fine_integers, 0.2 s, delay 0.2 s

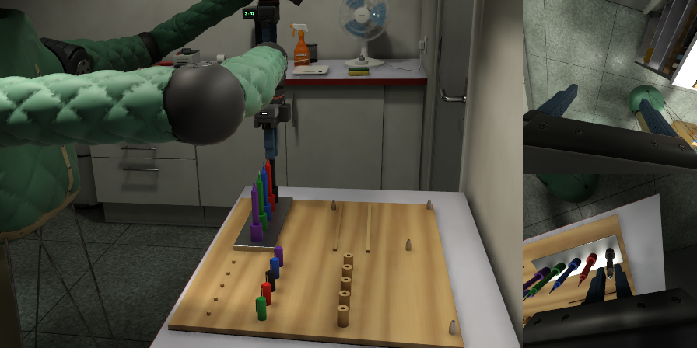R 620 180 146, 0 0 -100, 7 100 0, 17. L 538 692 320, 0 0 -100, 0 -100 0, 110. Base. Camera 842 -1095 555, -18 92 -34, 98 18 -4
61963,17976,14579,1136,31359,7,1711,53753,69220,31957,31408,16,-26,11000,0,0,0

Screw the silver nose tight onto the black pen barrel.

62029,17988,14512,-11571,29195,28,11,53765,69189,31960,31417,12,-9,11000,4,-2,3
